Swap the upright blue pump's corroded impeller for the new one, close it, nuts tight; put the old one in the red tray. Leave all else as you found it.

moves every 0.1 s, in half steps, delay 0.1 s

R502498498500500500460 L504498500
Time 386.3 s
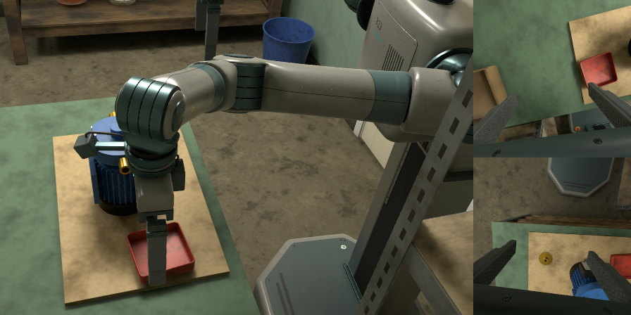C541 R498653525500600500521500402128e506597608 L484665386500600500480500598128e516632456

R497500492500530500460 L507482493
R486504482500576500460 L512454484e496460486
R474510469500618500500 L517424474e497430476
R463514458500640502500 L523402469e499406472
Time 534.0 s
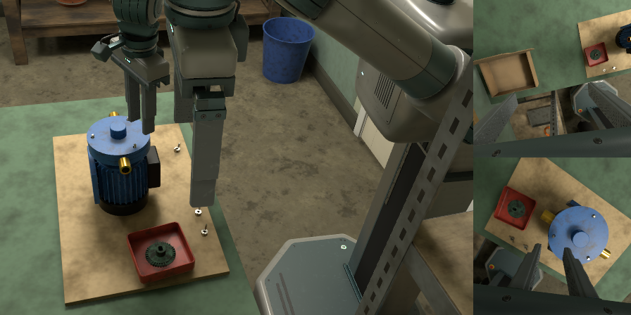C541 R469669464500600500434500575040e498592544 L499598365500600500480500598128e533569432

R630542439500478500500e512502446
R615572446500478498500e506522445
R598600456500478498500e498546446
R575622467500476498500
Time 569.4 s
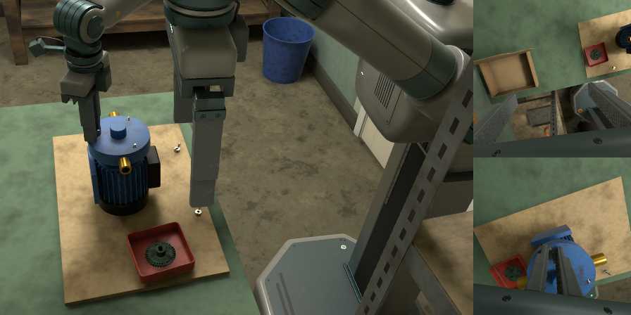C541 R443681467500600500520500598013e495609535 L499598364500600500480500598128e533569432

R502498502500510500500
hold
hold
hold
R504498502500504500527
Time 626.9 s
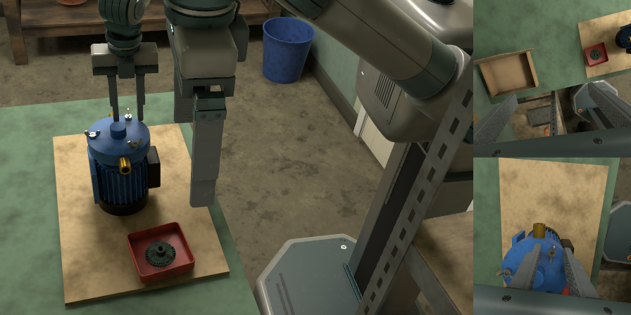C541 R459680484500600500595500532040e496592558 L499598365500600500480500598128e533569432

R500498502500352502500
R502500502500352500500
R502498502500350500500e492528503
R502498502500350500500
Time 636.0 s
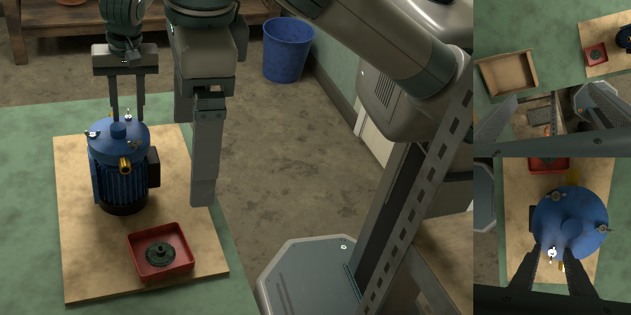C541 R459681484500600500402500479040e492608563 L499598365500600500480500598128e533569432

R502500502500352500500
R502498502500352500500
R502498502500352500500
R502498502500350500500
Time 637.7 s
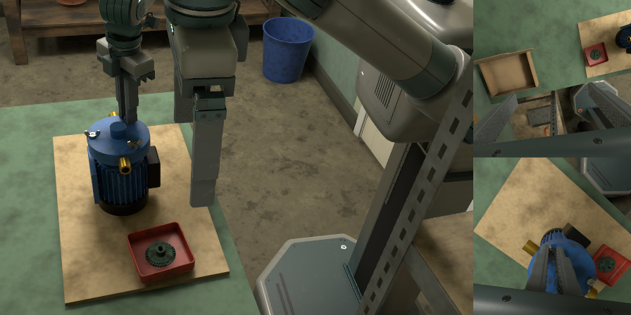C541 R459681484500600500569500428013e491613563 L499598364500600500480500598128e533569432

R502498502500644500500
R502498502500648500500e501490492
R502498502500648500500
R502498502500648500500
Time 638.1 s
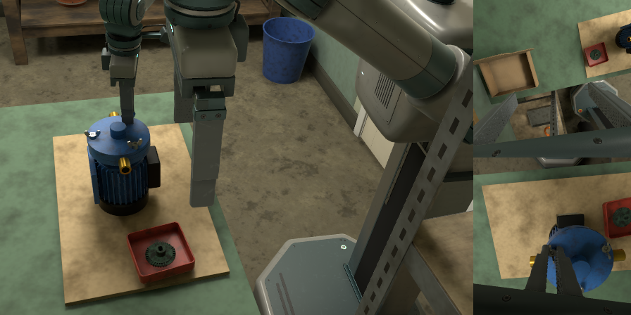C541 R459681484500600500496500400013e491612563 L499598365500600500480500598128e533569432

R502498502500648500500
R502498502500650500500e503484494
R502498502500650500500
R502498502500650500500
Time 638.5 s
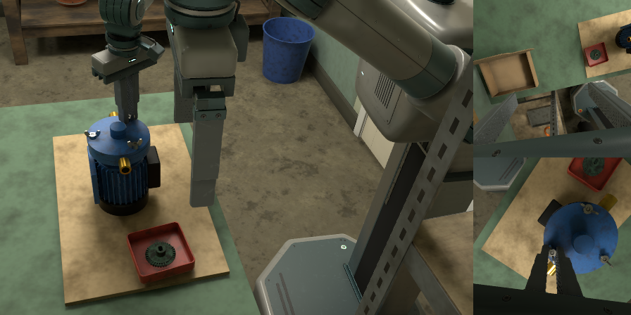C541 R459681484500600500424500436013e492609563 L499598365500600500480500598128e533569432

R502498502500648500500
R502498502500648500500
R502498502500648500500
R502498502500650500500e503484490
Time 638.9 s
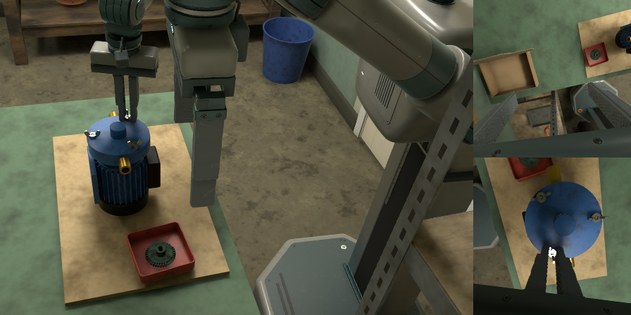C541 R459681484500600500400500503013e492606563 L499598365500600500480500598128e533569432

R502498502500650500500
R502498502500650500500
R502498502500648500500
R502498502500648500500e505478487
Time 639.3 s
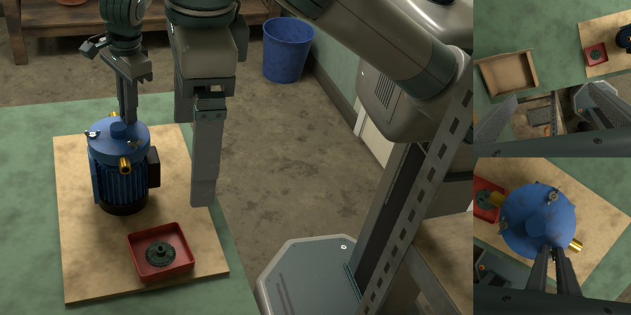C541 R459681484500600500435500576013e493603562 L499598364500600500480500598128e533569432

R500498502500648500500
R500498502500650500500
R500498502500650500500
R500498502500650500500
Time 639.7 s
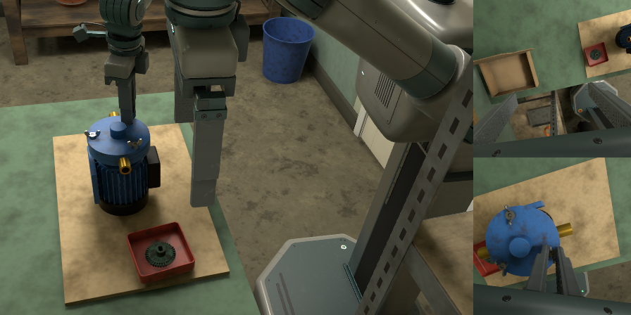C541 R459681484500600500513500599013e494599561 L499598364500600500480500598128e533569432

R500498502500650500500
R500498502500650500500e510472483
R502498502500648500500
R502498502500648500500
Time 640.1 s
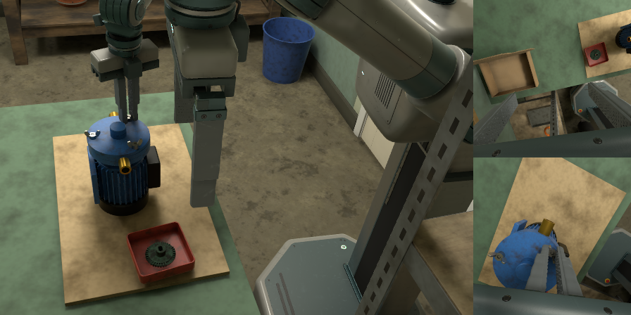C541 R459681484500600500588500547013e495595560 L499598364500600500480500598128e533569432

R502498502500640500500
R502498504500604500500e507478477
R502498504500558500527
hold
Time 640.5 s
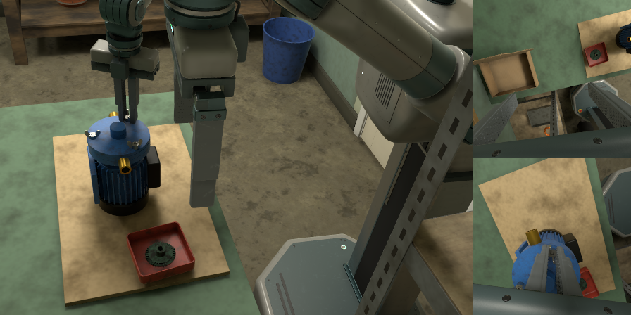C541 R459681484500600500598500478013e497589557 L499598364500600500480500598128e533569432

R502498502
hold
hold
hold
R502498502500456500500
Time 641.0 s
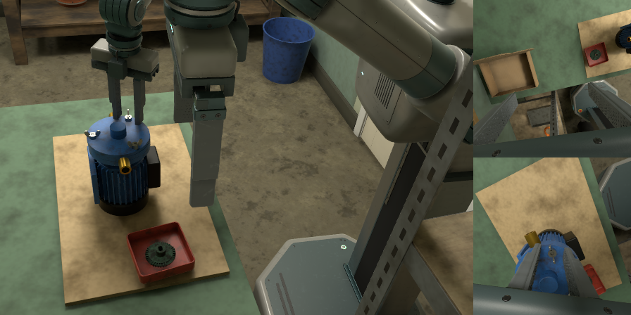C541 R459681484500600500596500473040e498588556 L499598365500600500480500598128e533569432

R502498502500414500500
R502498502500378500500
R502500502500366500500
R502498502500364500500
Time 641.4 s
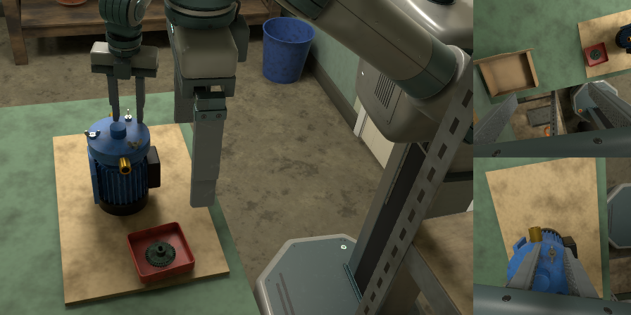C541 R459681484500600500600500500040e497591558 L499598364500600500480500598128e533569432

R502498502500362500500
R502498502500362502500
R502498502500362500500
R502498502500362500500e492528501
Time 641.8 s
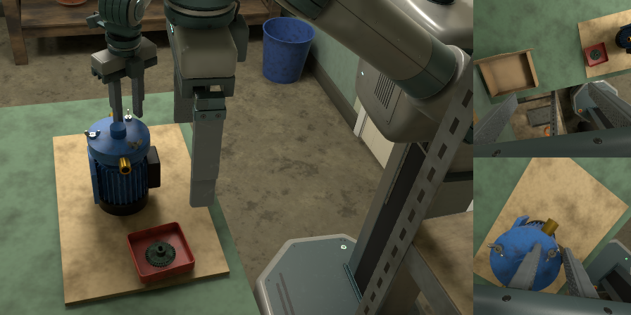C541 R459681484500600500572500569040e495596560 L499598364500600500480500598128e533569432

R502498502500362500500
R502498500500362500500
R502498502500362500500
R502498502500362500500
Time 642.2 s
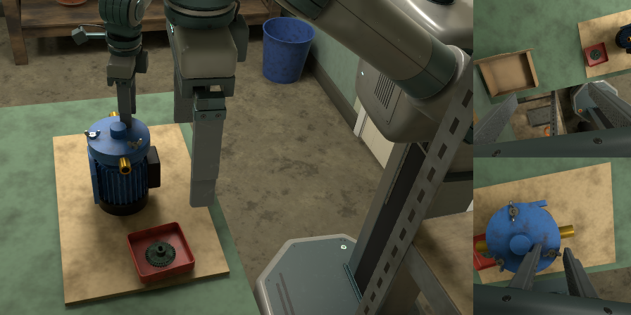C541 R459681484500600500493500600040e494600561 L499598365500600500480500598128e533569432

R502500502500368500500
R502498502498404500500
R502498502498446500460
R502498502
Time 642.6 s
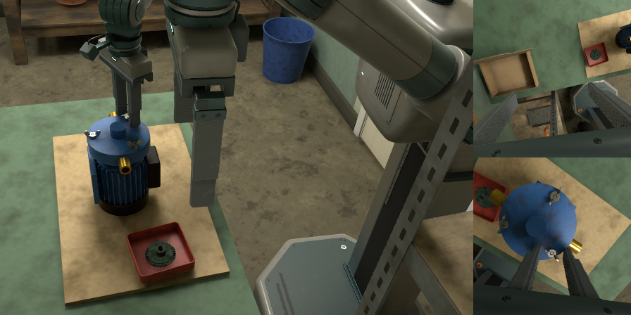C541 R459681484500600500429500570040e493604562 L499598365500600500480500598128e533569432

hold
hold
hold
hold
R502498502500536500500e501492490
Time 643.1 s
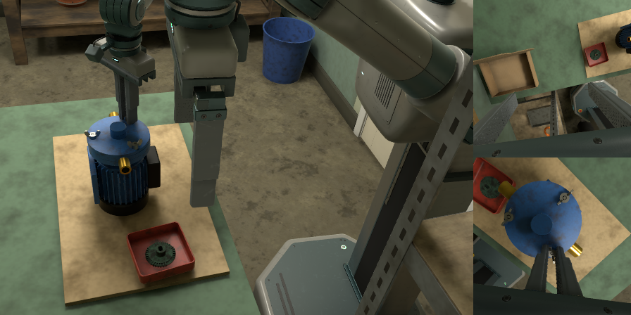C541 R459681484500600500423500563013e493604562 L499598364500600500480500598128e533569432

R502498502500572500500
R502498502500600500500
R502498502500610500500
R502498502500612500500
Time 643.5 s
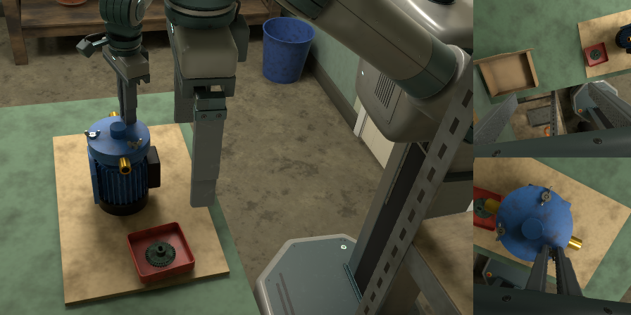C541 R459681484500600500445500583013e493602562 L499598364500600500480500598128e533569432

R502498502500608500500
R502498502500580500500
R502498502500548500500
hold
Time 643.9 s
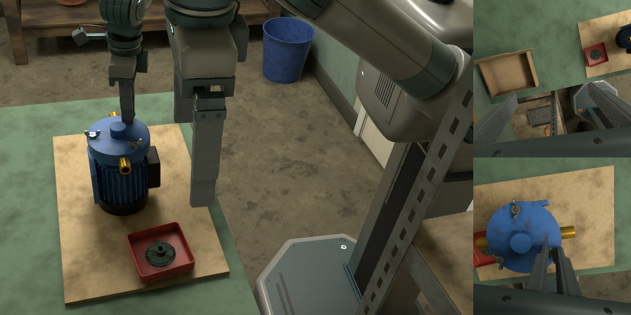C541 R459681484500600500501500600013e494600561 L499598365500600500480500598128e533569432

hold
hold
hold
R502498502500504500527
hold
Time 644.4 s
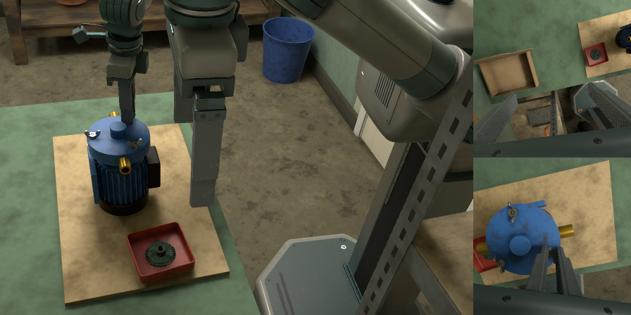C541 R459681484500600500506500600013e494599561 L499598364500600500480500598128e533569432

hold
hold
R502490502
R502476502
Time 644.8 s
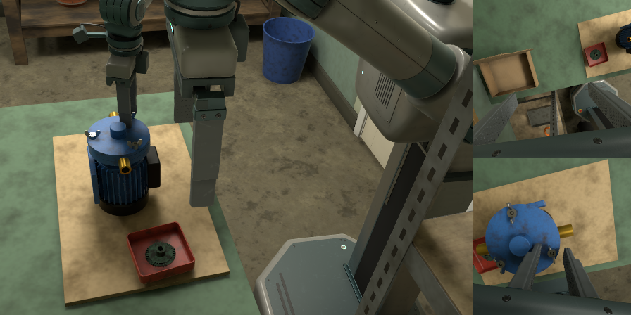C541 R459681484500600500507500600040e494599561 L499598365500600500480500598128e533569432

R502460502
R502446502
R502434502500500500540
R504420504500500500540
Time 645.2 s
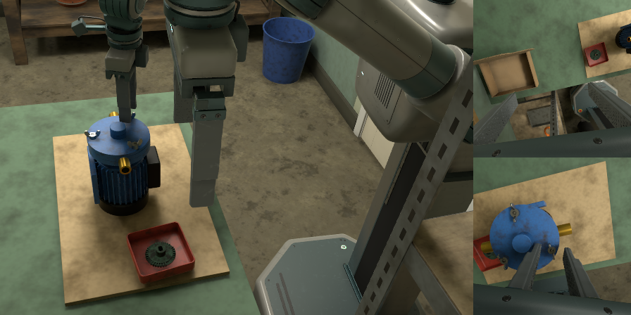C541 R459678484500600500508500600040e495597561 L499598365500600500480500598128e533569432

R511406509500500500540e516452498
R516390516500500500540
R523388524500500500540
R528392529500500500514
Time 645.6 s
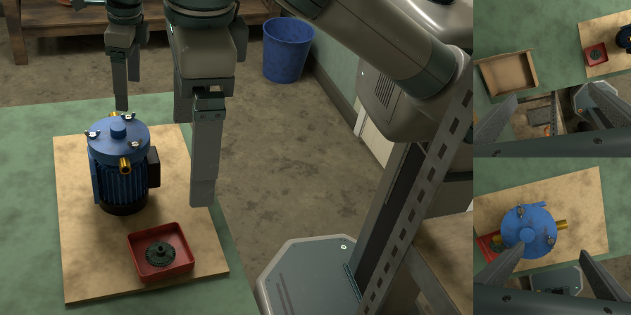C541 R460662485500600500508500600114e497589562 L498598364500600500480500598128e533569432

R527408527
R523424526
R516446518
R511470511
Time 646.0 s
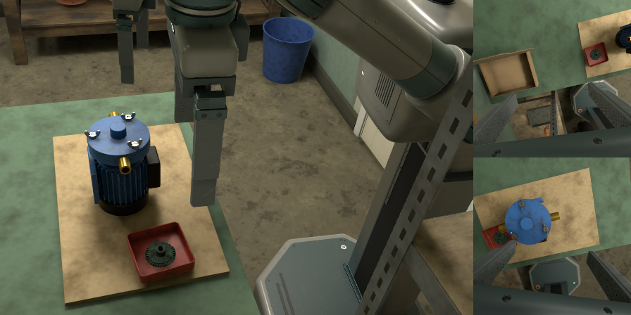C541 R464646489500600499508501600128e501581567 L499598365500600500480500598128e533569432

hold
hold
hold
R502498502
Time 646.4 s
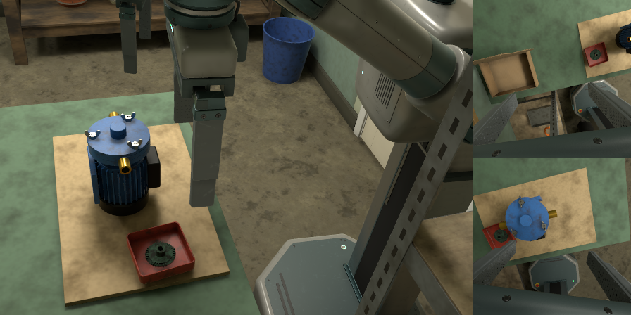C541 R465643491500600500508500600128e502579568 L499598365500600500480500598128e533569432

hold
hold
hold
hold
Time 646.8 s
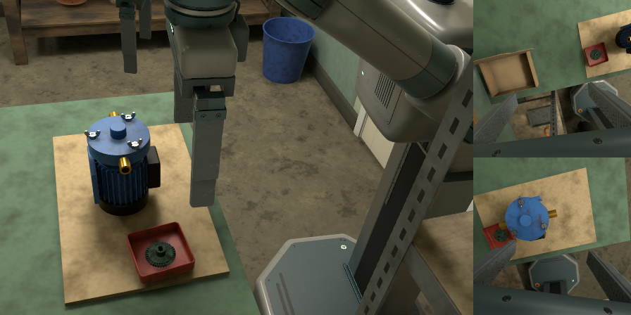C541 R465643491500600500508500600128e502579568 L499598365500600500480500598128e533569432

hold
hold
hold
hold
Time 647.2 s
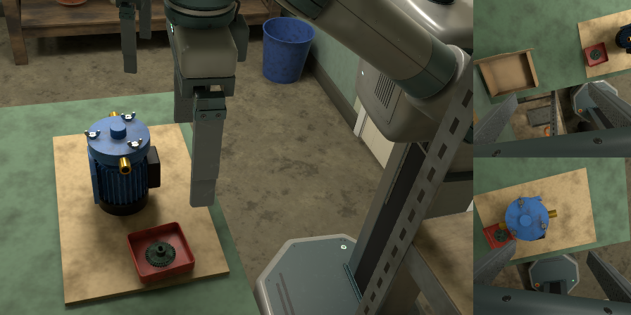C541 R465643491500600500508500600128e502579568 L499598365500600500480500598128e533569432

done
